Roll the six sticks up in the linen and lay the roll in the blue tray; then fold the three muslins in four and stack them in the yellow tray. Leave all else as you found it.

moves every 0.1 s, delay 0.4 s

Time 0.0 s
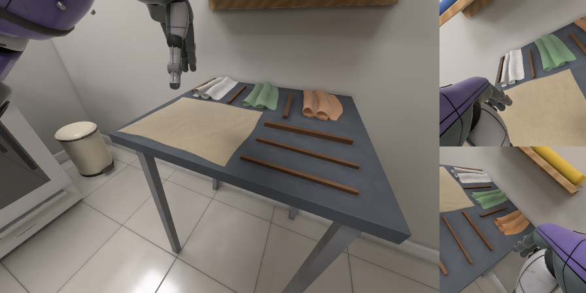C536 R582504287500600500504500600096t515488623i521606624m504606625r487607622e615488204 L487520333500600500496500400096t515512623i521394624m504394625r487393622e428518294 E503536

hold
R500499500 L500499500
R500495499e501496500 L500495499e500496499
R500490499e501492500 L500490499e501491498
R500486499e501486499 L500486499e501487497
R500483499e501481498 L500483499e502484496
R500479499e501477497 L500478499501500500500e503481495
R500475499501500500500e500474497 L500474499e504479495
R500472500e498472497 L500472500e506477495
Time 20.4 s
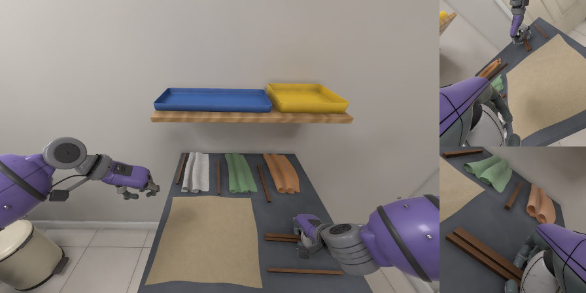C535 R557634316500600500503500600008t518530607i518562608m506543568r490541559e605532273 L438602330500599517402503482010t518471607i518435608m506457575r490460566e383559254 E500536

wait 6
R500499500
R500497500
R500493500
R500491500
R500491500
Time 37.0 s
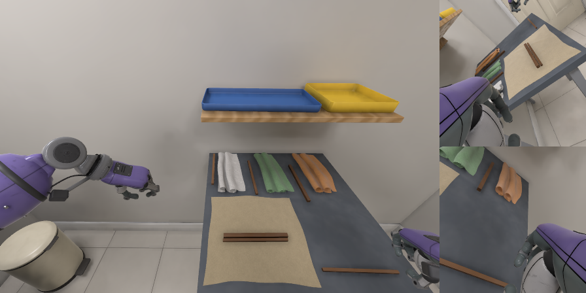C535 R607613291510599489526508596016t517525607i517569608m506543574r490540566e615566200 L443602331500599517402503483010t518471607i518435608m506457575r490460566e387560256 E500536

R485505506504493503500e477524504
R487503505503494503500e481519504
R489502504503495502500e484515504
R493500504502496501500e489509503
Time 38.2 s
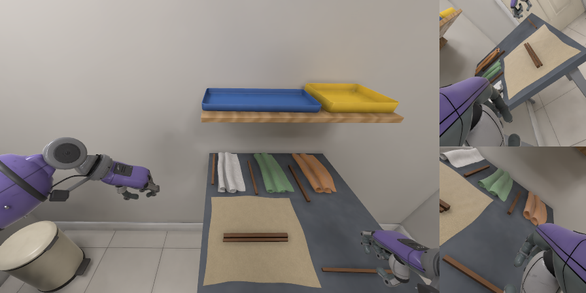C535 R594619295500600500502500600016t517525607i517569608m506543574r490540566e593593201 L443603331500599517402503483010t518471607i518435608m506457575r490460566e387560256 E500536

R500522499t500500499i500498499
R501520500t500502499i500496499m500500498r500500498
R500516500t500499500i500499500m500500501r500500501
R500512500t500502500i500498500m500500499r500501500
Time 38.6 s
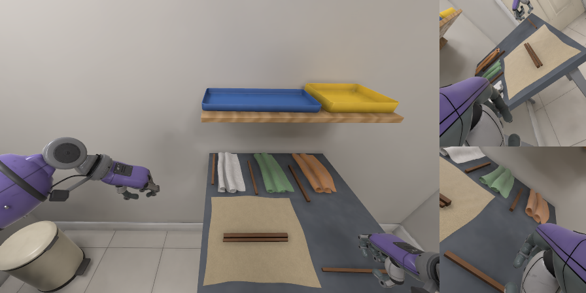C535 R594624295500600500502500600013t517527606i517567608m506543574r490540566e592593200 L443603331500599517402503483010t518471607i518435608m506457575r490460566e387560256 E500536

R500511500t501501501i500501501m500500501r500500501
R500510500t500501500i500498500
R500508500i500501500
R500506500
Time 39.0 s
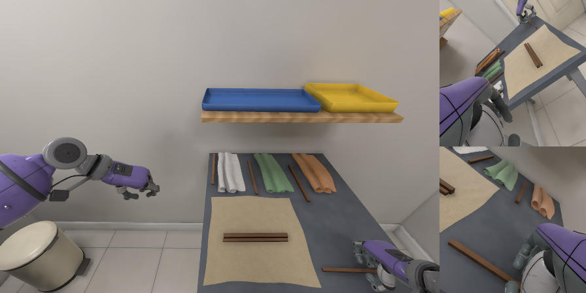C535 R595631295500600500502500600010t517528606i518564607m506543573r490540565e589595198 L443603331500599517402503483010t518471607i518435608m506457575r490460566e387560256 E500536

Ri500501500
hold
hold
Rt500505500i500496500
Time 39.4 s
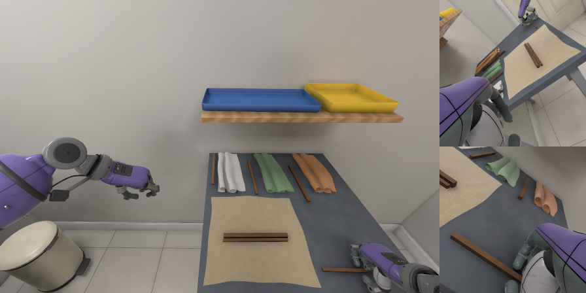C535 R595635295500600500502500600009t517529606i518564608m506543574r490540566e588595198 L443603331500599517402503483010t518471607i518435608m506457575r490460566e387560256 E500536

R500501500
Ri500495500
Ri500496500
Rt500501500i500496500
Rt500502500i500496500
Rt500502500i500496501
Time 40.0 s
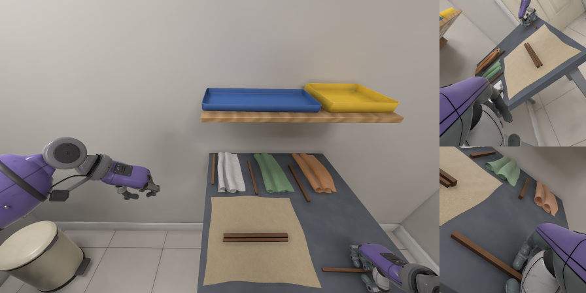C535 R595635295500600500502500600005t517533606i518562607m506543574r490540566e587596198 L443603331500599517402503483010t518471607i518435608m506457575r490460566e387560256 E500536

Rt500503500i500496501
Rt500500499i500500499
Rt501502498i501498498m500500497r500500497
hold
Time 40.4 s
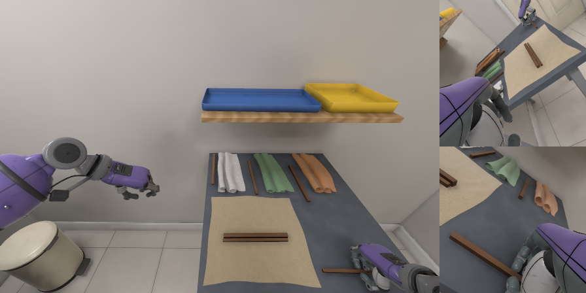C535 R595635295500600500502500600000t517535606i518557607m506543574r490540566e587596198 L443603331500599517402503483010t518471607i518435608m506457575r490460566e387560256 E500536

Rt501503499i501497499m500500497r500500497
Ri500497499m500500497r500500497
Rm500500497
Rm500500497r500500497
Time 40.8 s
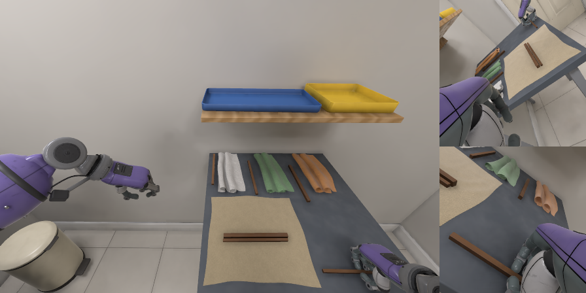C535 R595636295500600500502500600000t517535606i519556607m506543573r490540565e587596198 L443603331500599517402503483010t518471607i518435608m506457575r490460566e387560256 E500536

R500499500t500503499m500500497
R500497500m500500497r500501498
R500493500
R500491500
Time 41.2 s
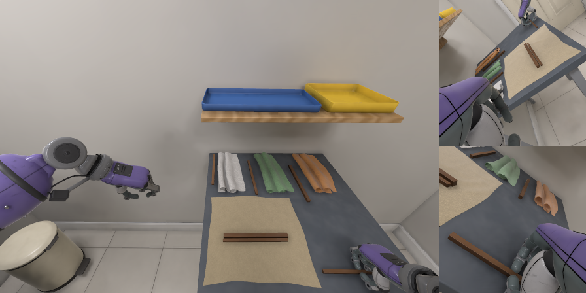C535 R595636295500600500502500600000t518536606i519556607m506543569r490540561e587596198 L443603331500599517402503483010t518471607i518435608m506457575r490460566e387560256 E500536

R501491500m500501499r500501499
R500490500
R494489502
R488488505
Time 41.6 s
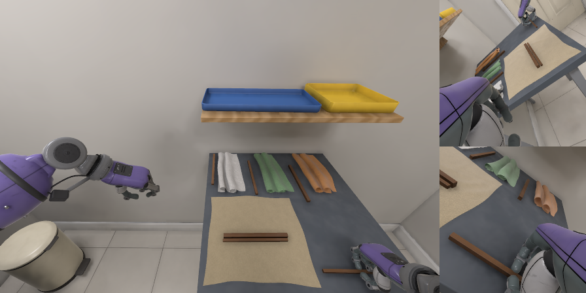C535 R594634295500600500502500600000t518536606i519556607m507543565r490541558e588595198 L443603331500599517402503483010t518471607i518435608m506457575r490460566e387560256 E500536

R480487509
R474486511
R469488512
R465490512e489512519
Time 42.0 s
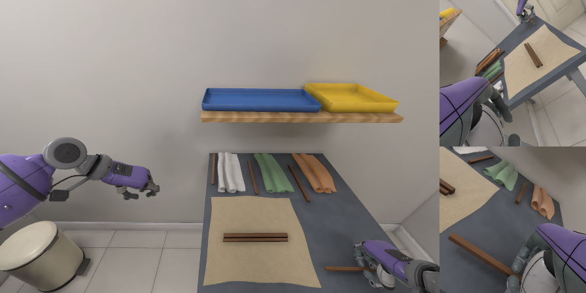C535 R594630295500600500502500600000t517536606i519556607m507544564r490542558e589595198 L443603331500599517402503483010t518471607i518435608m506457575r490460566e387560256 E500536

R460494512500499501500e485514520
R457497513
R455499513500498500500
R454499513
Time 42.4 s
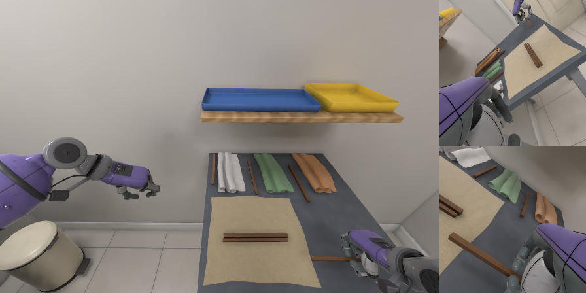C535 R584625299500600500502500600000t517536606i519556607m507544564r490542558e588597204 L443603331500599517402503483010t518471607i518435608m506457575r490460566e387560256 E500536

R455499513500498500500
R455499513
R455500513
R457501512501499501500
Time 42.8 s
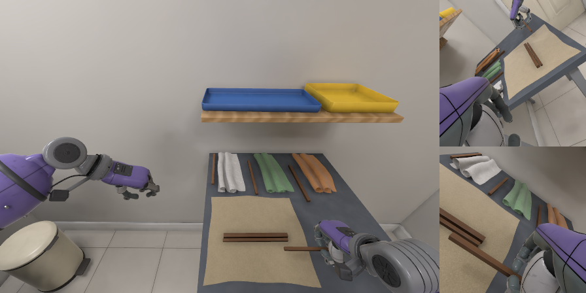C535 R566623305500600500501500600000t517536606i519556607m507544564r490542558e581603213 L443603331500599517402503483010t518471607i518435608m506457575r490460566e387560256 E500536

R462503509
R470505505500499500500
R475508502e490501506
R478510501e499500504
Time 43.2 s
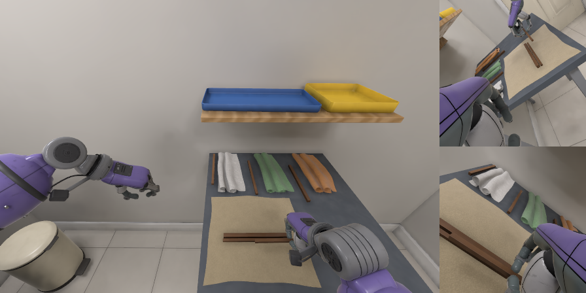C535 R547623310500600500499500600000t517536606i519556607m507544564r490542558e571607223 L443603331500599517402503483010t518471607i518435608m506457575r490460566e387560256 E500536

R483508500e501500503
R488506500
R494503500
R498501500
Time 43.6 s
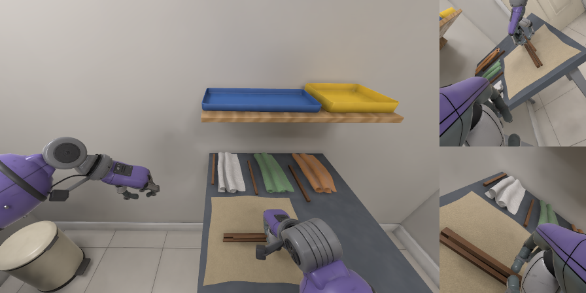C535 R533625312500600500498500600000t517536606i519556607m507544564r490542558e563609227 L443603331500599517402503483010t518471607i518435608m506457575r490460566e387560256 E500536

hold
hold
R500502500
R500504500
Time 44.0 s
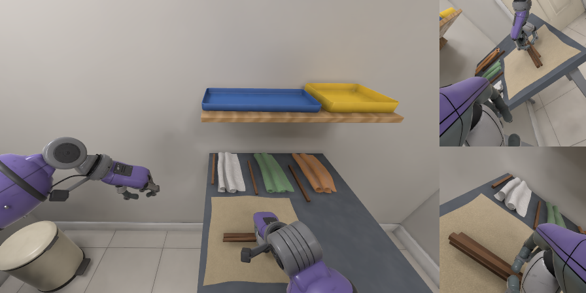C535 R528627312500600500498500600000t517536606i519556607m507544564r490542558e563609228 L443603331500599517402503483010t518471607i518435608m506457575r490460566e387560256 E500536

R501506500500501500500
R501507500
R500508500500501500500
R500508501500501500500
R500507501
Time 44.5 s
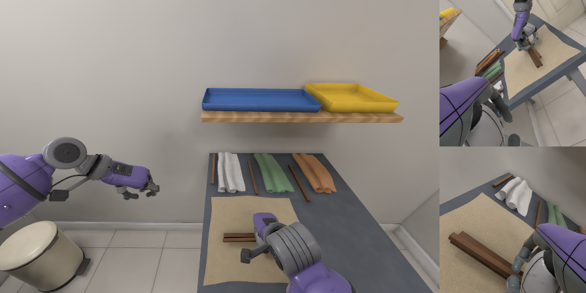C535 R528628312500600500498500600000t517536606i519556607m507544564r490542558e563609228 L443603331500599517402503483010t518471607i518435608m506457575r490460566e387560256 E500536

R500505500
hold
R500501500
Ri501496498
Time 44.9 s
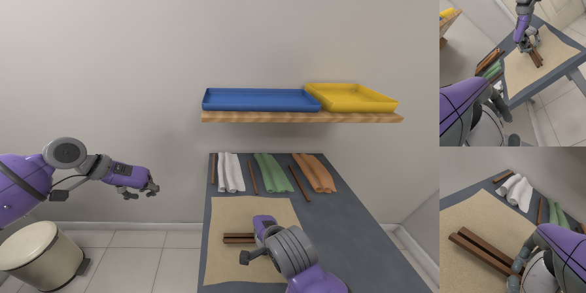C535 R528632313500600500500500600000t517536606i519556607m507544564r490542558e563609227 L443603331500599517402503483010t518471607i518435608m506457575r490460566e387560256 E500536

hold
hold
hold
Rt500502500i500498499
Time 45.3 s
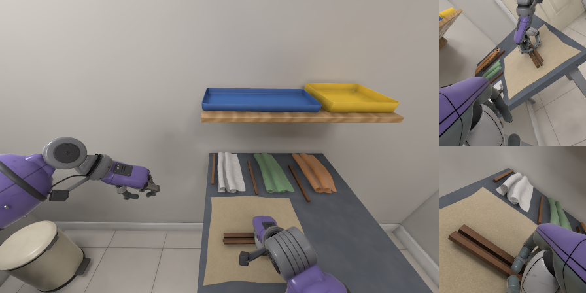C535 R528633313500600500500500600000t517536606i519556607m507544564r490542558e563609226 L443603331500599517402503483010t518471607i518435608m506457575r490460566e387560256 E500536

Rt500501500i500499500
Rt500499500i500501500
Rt500498500i500502500
Rt500497501i500503500
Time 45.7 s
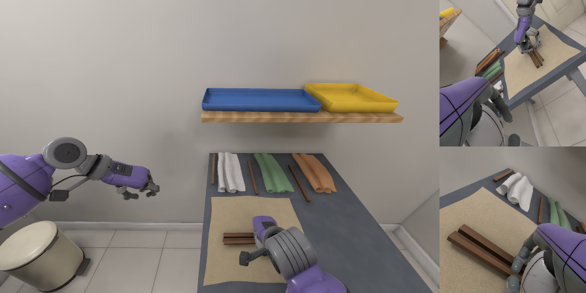C535 R528633313500600500500500600000t517536606i519556607m507544564r490542558e563609226 L443603331500599517402503483010t518471607i518435608m506457575r490460566e387560256 E500536

Rt500497500i500503500
Ri499504500
hold
hold
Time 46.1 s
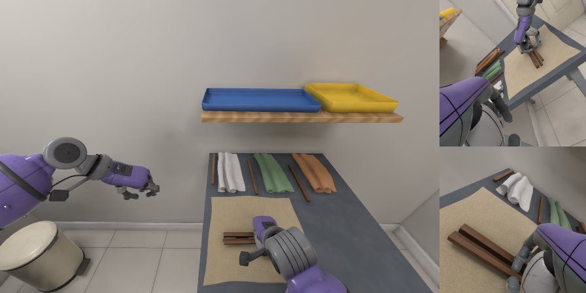C535 R528633313500600500500500600002t517534606i519557607m507544564r490542558e563609226 L443603331500599517402503483010t518471607i518435608m506457575r490460566e387560256 E500536

hold
hold
hold
R500497500i500501501
R500493500
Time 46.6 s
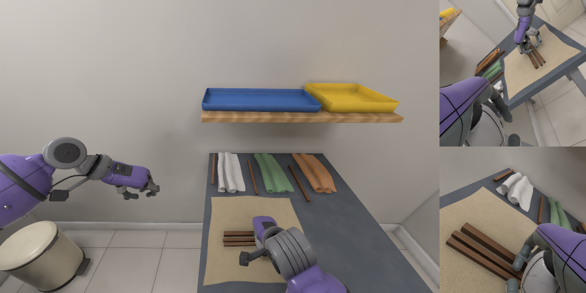C535 R528633313500600500500500600006t517532606i518561607m507544564r490542558e563609226 L443603331500599517402503483010t518471607i518435608m506457575r490460566e387560256 E500536

R500489500m500500501r500500501
R501486500t500499500i500501500m500499505r500499504
R505485501500497500500m500500506r500499505
R511486502500492500500t500498500i499502500m500500506r500499505
R517487504500488500500m500500505r500499504
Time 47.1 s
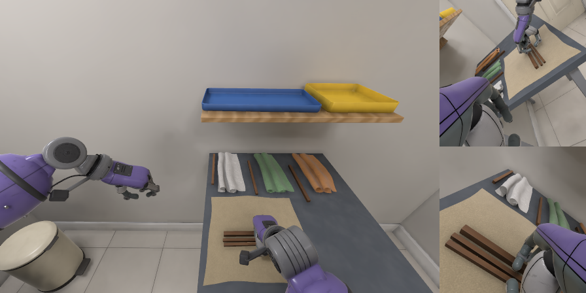C535 R528631313500600500500500600006t517532606i518562608m507544564r490542558e563609226 L443603331500599517402503483010t518471607i518435608m506457575r490460566e387560256 E500536

R520488504500486500500t500497500i499503500r500499503
R521488504500485500500i500502500r500500502
R520488504500485500500t500498500i500502500m500500501
R517490504500487500500
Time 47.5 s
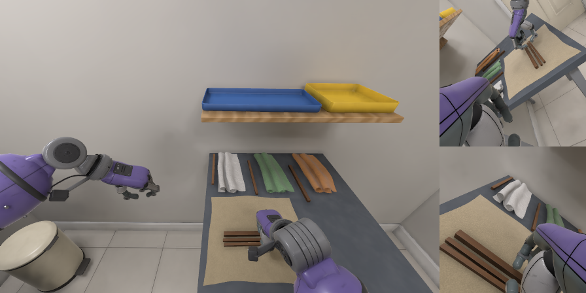C535 R531625313500600500492500600008t517530606i518564608m507544571r490541563e565609229 L443603331500599517402503483010t518471607i518435608m506457575r490460566e387560256 E500536

R513493502499491500500
R507496501
R502499500500499500500
R500500500
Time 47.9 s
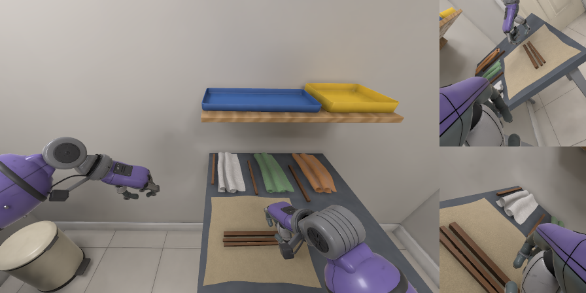C535 R540620315500600501471500596012t517528606i517566608m507544574r490540566e577605232 L443603331500599517402503483010t518471607i518435608m506457575r490460566e387560256 E500536

hold
B500499500
B504495500
B511488500
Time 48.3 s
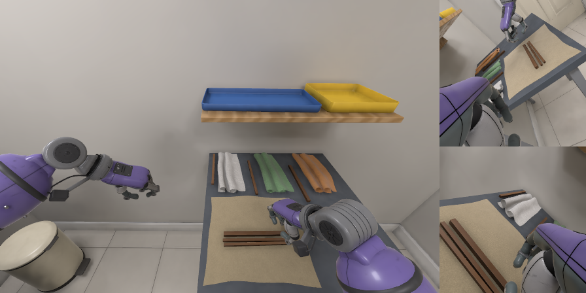C535 R542618315500600500466500594013t517528606i517567608m507544574r490540566e581603233 L443603331500599517402503483010t518471607i518435608m506457575r490460566e387560256 E500536

B520480499
B526473499
B530470499
B531468499
B529470499
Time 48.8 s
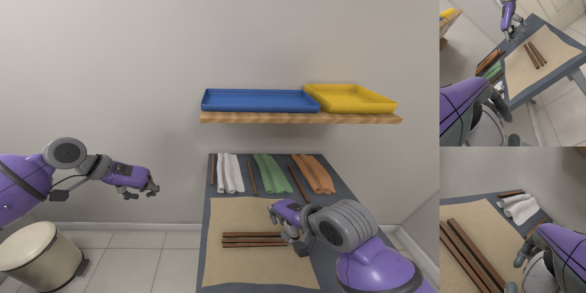C535 R542618316501600500466500594013t517528606i517567608m507544574r490540566e582603235 L443602331501598517402504483010t518471607i518435608m506457575r490460566e388560257 E500536

B525473499
B519480499
B512488499
hold
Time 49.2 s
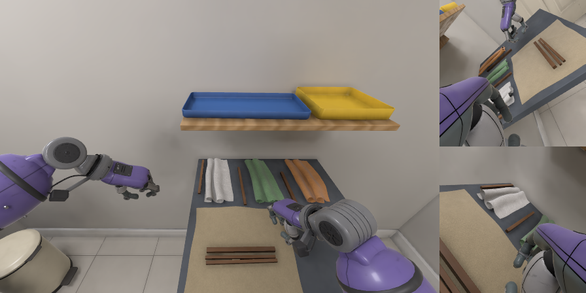C534 R546617317500600500468500595013t517528606i517567608m507544574r490540566e583601234 L447601334501599517401503485010t518471607i518435608m506457575r490460566e389559260 E500536

hold
hold
hold
hold
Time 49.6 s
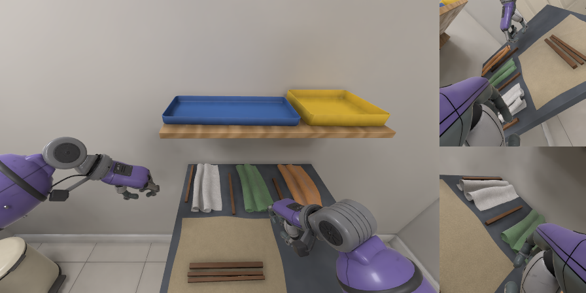C536 R541623311500600500468500595013t517528606i517567608m507544574r490540566e578607228 L442607328500599517401503485010t518471607i518435608m506457575r490460566e384564255 E500536

hold
hold
R501500500500504500500
R502500501500508500500
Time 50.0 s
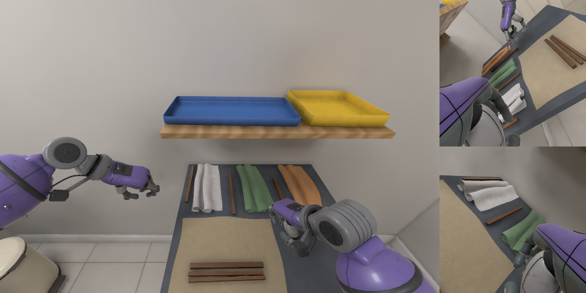C536 R541622311500600500468500595013t517528606i517567608m507544574r490540566e579607229 L442607329501599517401503485010t518471607i518435608m506457575r490460566e385564255 E500536

R503501501501513501500
R504501501501516501500
R505501502501518501500
R505501502501518501500
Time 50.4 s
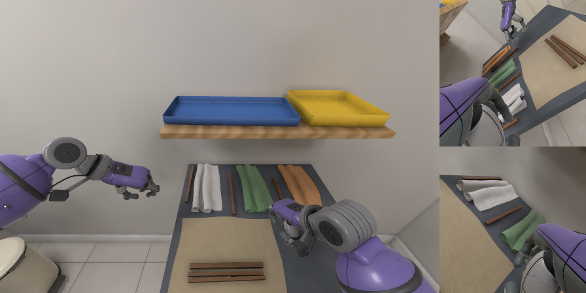C536 R541623311500600500470500595013t517528606i517567608m507544574r490540566e578607228 L442607329501599517401503485010t518471607i518435608m506457575r490460566e385564255 E500536

R504501501501518500500
R504501501501518500500
R504501502501518500500
R505501502501518501500
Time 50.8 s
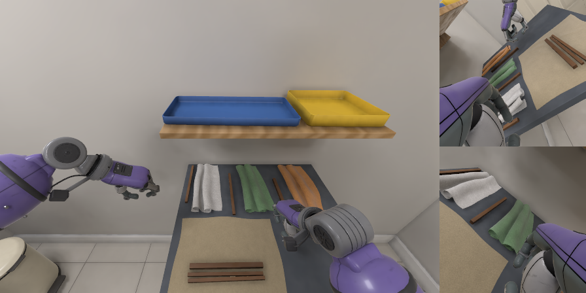C536 R543623312499600501487499599013t517528606i517567608m507544574r490540566e573609227 L442607329501599517401503485010t518471607i518435608m506457575r490460566e385564255 E500536

R505501502501518501500
R505501502501518500500
R504501502500518500500e491501506
R504501501500518501500e500499508
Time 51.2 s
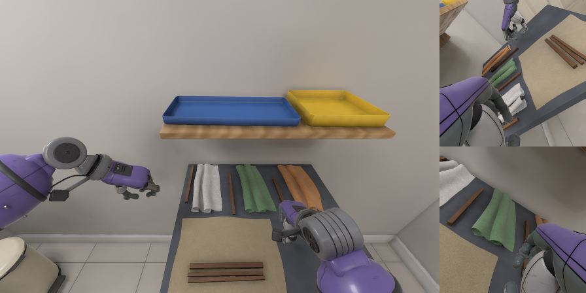C536 R545623312499600503517497598013t517528606i517567608m507544574r490540566e566612226 L442607329501599517401503485010t518471607i518435608m506457575r490460566e385564255 E500536

R505501501501518501500e504498509
R505501502501518500500e502499510
R504501502501518500500e495500510
R504501502500518501500
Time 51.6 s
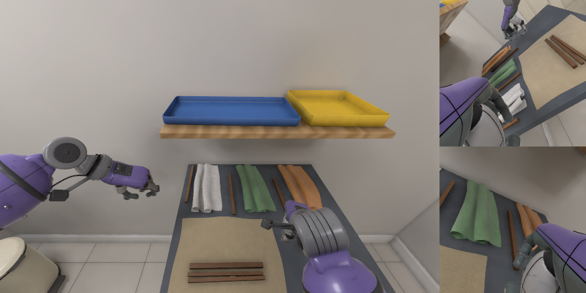C536 R547624313498600504542497591013t517528606i517567608m507544574r490540566e560613227 L442607329501599517401503485010t518471607i518435608m506457575r490460566e385564255 E500536

R504501502501518501500
R505501502501518500500
R505501501501518500500
R504501502500518501500
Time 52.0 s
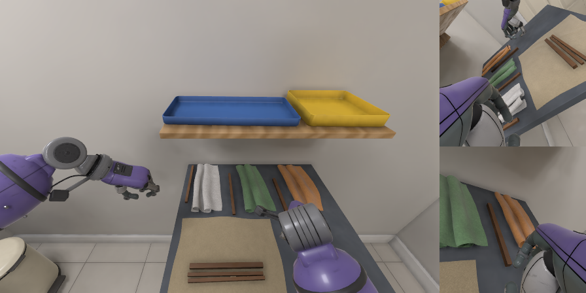C536 R549624314499600506562496578013t517528606i517567608m507544574r490540566e560613231 L442607329501599517401503485010t518471607i518435608m506457575r490460566e385564255 E500536

R504501502501518501500
R505502503501518501500
R507505507502518501500
R508508511503518501500
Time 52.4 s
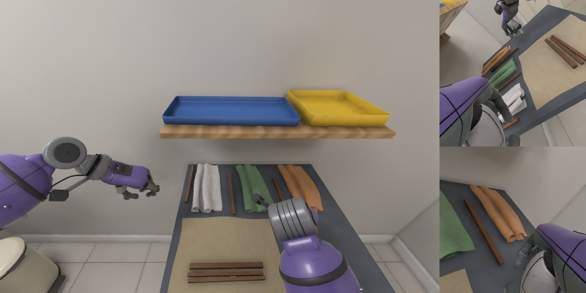C536 R551624314499600508582496557013t517528606i517567608m507544574r490540566e553613234 L442606329501599517401503485010t518471607i518435608m506457575r490460566e385564255 E500536

R509510515504517501500e492496514
R509511518504517502500
R509511521504515502500
R507510522504512502500e499493519
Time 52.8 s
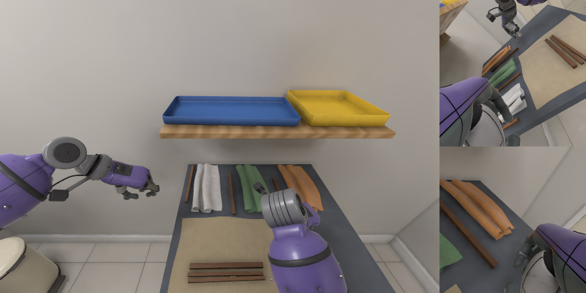C536 R553626316499600509594497533013t517528606i517567608m507544574r490540566e547613238 L442606329501599517401503485010t518471607i518435608m506457575r490460566e385564255 E500536

R505508524503508501500e507492521
R503506525e506491522
R501504521
R499502515
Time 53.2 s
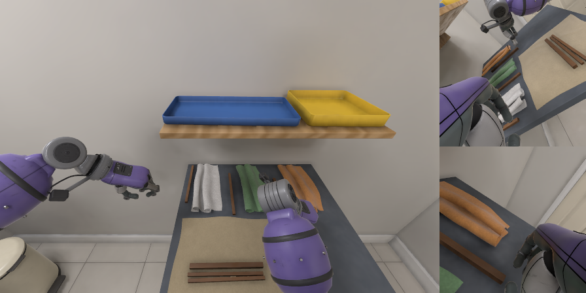C536 R556629322500599514599498512013t517528606i517567608m507544574r490540566e543611244 L442606329501599517401503485010t518471607i518435608m506457575r490460566e385564255 E500536

R499501508
hold
hold
hold
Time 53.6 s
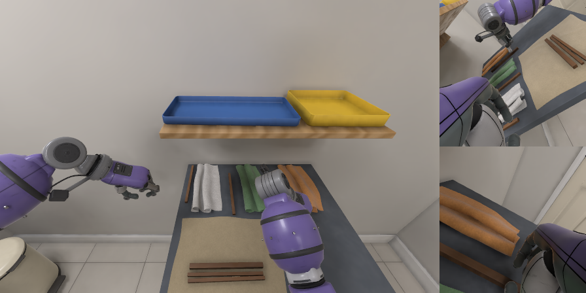C536 R558633333500599517600499502013t517528606i517567608m507544574r490540566e545607253 L442607329501599517401503485010t518471607i518435608m506457575r490460566e385564255 E500536

R500501506
R499502513
R498502520
R498503524
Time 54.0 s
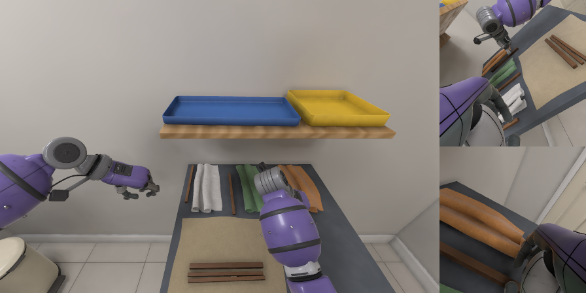C536 R558633335500598517600499502013t517528606i517567608m507544574r490540566e544606254 L442607329501599517401503485010t518471607i518435608m506457575r490460566e385564255 E500536

R499504524
R499506519500501500500
R499508511
R499510504
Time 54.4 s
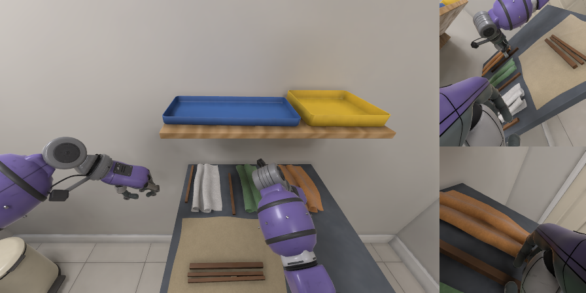C536 R558634341500599517600499502013t517528606i517567608m507544574r490540566e544604258 L442607329501599517401503485010t518471607i518435608m506457575r490460566e385564255 E500536

R500509501
R500507500
R500503500
hold
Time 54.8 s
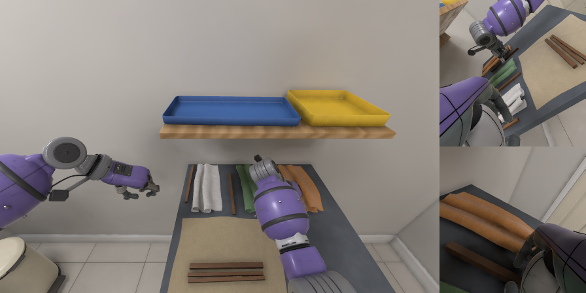C536 R557636348500599517600499501013t517528606i517567608m507544574r490540566e542600265 L442607329501599517401503485010t518471607i518435608m506457575r490460566e385564255 E500536

hold
Rt500503500i500497500
Rt500505500i500495500
Ri500495500
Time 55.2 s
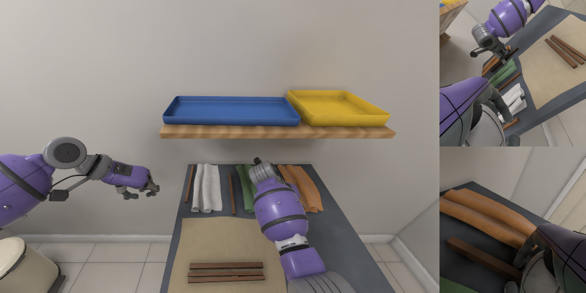C536 R557639348500599517600499502013t517528606i517567608m507544574r490540566e542600265 L442607329501599517401503485010t518471607i518435608m506457575r490460566e385564255 E500536

Ri501495500
Ri501495500
Rt500501500i501495500
Rt500502500i500495500
Rt500499500i500499499
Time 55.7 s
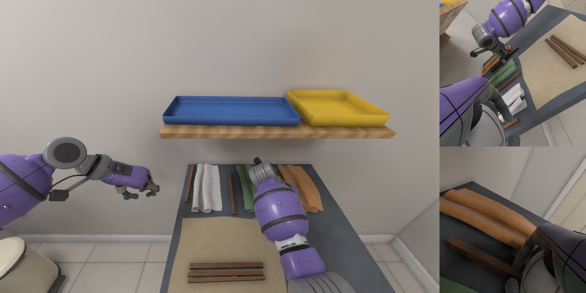C536 R557639348500599517600499502006t517532606i518562608m507544574r490540566e542600265 L442607329501599517401503485010t518471607i518435608m506457575r490460566e385564255 E500536

Rt500502499i500498498m500500499r500500499
Rt501504498i501496497m500500497r500500497
hold
Rt501504498i501495498m500500497r500500497
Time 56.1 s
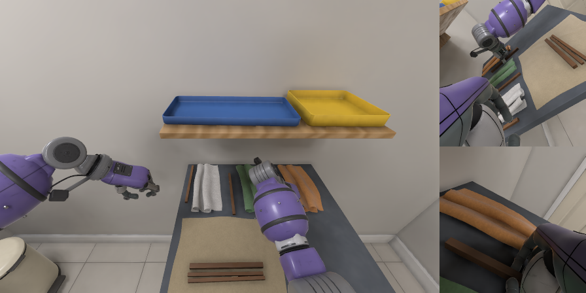C536 R557639348500599517600499502003t517533607i518557609m507544574r490540566e542600265 L442607329501599517401503485010t518471607i518435608m506457575r490460566e385564255 E500536

Rm500500497r500500497
Rm500500497
Rt500504498m500500497r500500497
hold
